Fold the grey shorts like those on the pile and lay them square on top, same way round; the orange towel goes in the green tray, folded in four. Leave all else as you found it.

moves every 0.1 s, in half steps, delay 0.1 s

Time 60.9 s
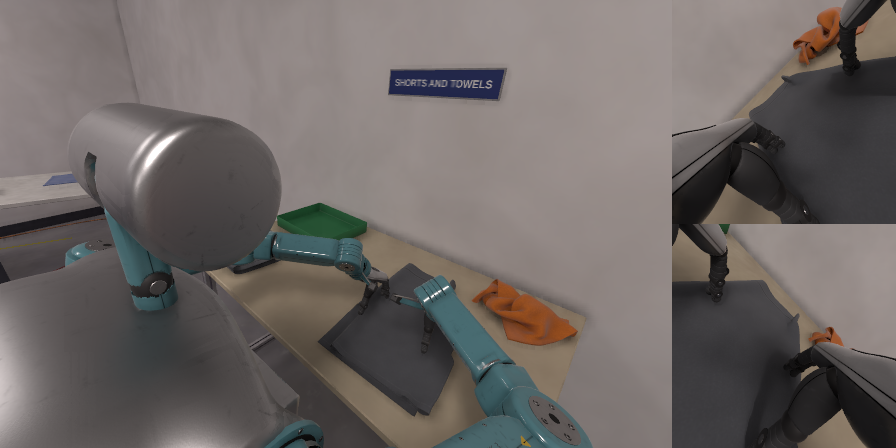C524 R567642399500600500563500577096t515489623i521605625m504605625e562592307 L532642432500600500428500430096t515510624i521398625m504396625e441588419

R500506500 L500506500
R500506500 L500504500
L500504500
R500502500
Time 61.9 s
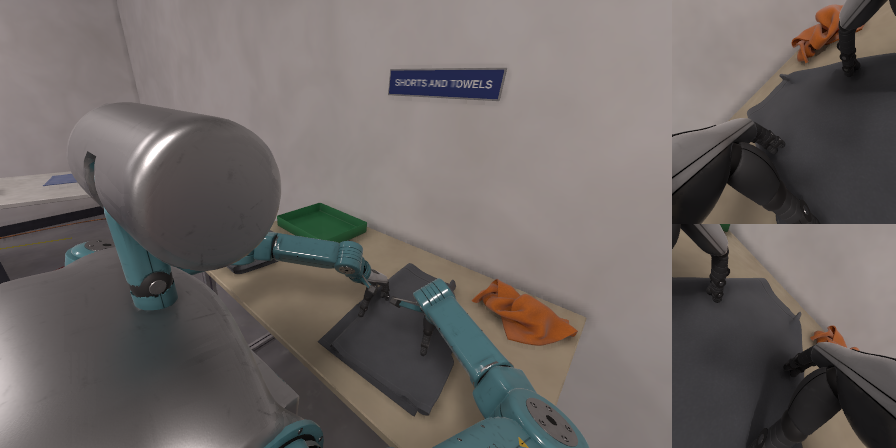C524 R567645399500600500563500577096t515489623i521605625m504605625e561593307 L532644431500600500428500430096t515511624i521398625m504396625e442588419

R500508500 L499508501
R500508500 L500508500
R500508500 L500508500i500498499
R500510500 Lm501499500
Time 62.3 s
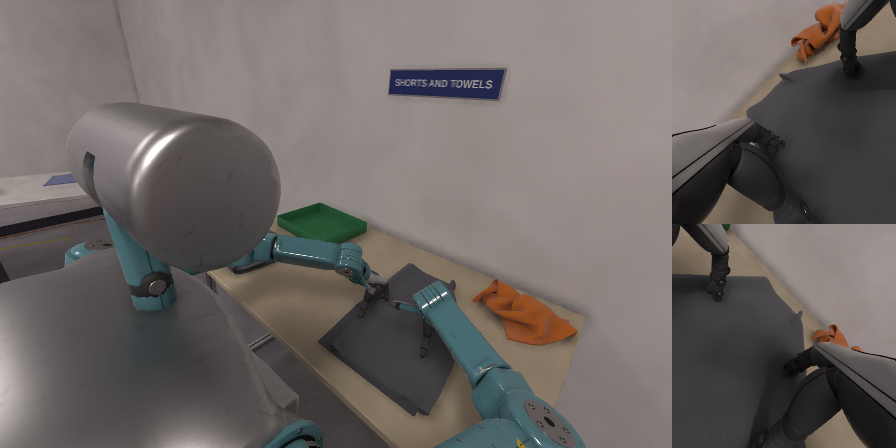C524 R567646399500600500563500577096t515489623i521605625m504605625e561594307 L532645431500600500428500430096t515511624i521398625m504396625e441589418

R500510500t500501500i500499500 L500508500i500497499
R500510500t500501501m499499501 L500510500i500496499
Li500495498
hold
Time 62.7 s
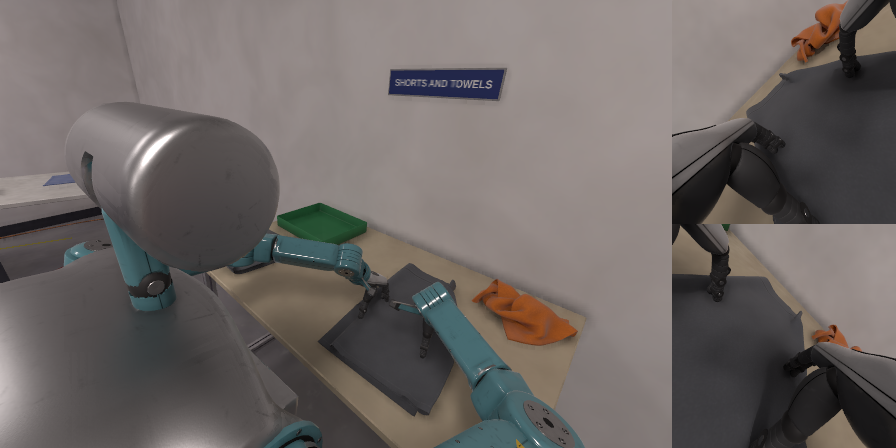C524 R567646399501600501563499577096t515489623i521604625m504605625e561594307 L532646431501600501428501430096t515511623i521397625m504396625e442589418

R501512499t501502500
L499510501t500499500i499500500
Li500502501
Lm500499500
